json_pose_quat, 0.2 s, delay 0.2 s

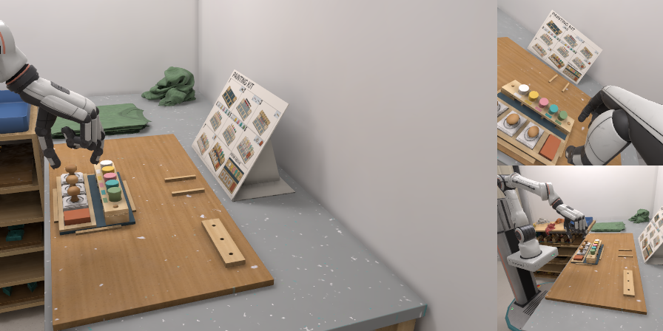R 506 3 989, 0 1 -100, 97 23 0, 38, tips 21 25 177, 22 107 178, 9 62 105, -14 57 94, -30 56 85. Base. Camera 733 -1030 1416, 14 91 -40, 99 -14 4
{"arm": {"position": [0.506, 0.003, 0.989], "rotation": [0.005, -0.622, -0.783, -0.004], "gripper": 0.038, "thumb": [0.021, 0.025, 0.177], "index": [0.022, 0.107, 0.178], "middle": [0.009, 0.062, 0.105], "ring": [-0.014, 0.057, 0.094], "little": [-0.030, 0.056, 0.085]}, "base": [0.000, 0.000, 0.000]}

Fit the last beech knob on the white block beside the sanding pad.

{"arm": {"position": [0.507, 0.001, 0.990], "rotation": [0.002, -0.623, -0.782, -0.002], "gripper": 0.037, "index": [0.021, 0.107, 0.178]}}
